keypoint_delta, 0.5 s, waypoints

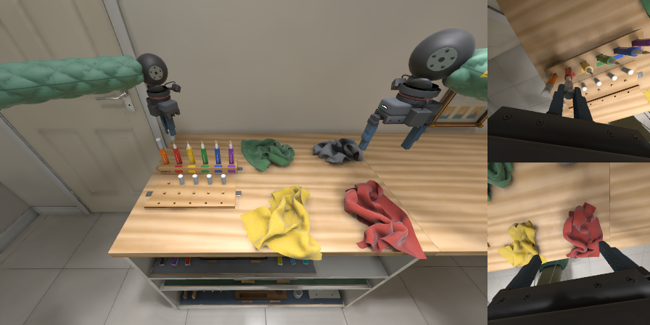R 384 272 402, 0 100 0, 100 0 3, 110. L -276 338 590, 0 100 0, 81 0 -58, 17. Base. Camera 532, 0 64 77, 100 0 0

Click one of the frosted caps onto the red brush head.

R500500500499500500499500500 L499541500487500509515500489 B500500500
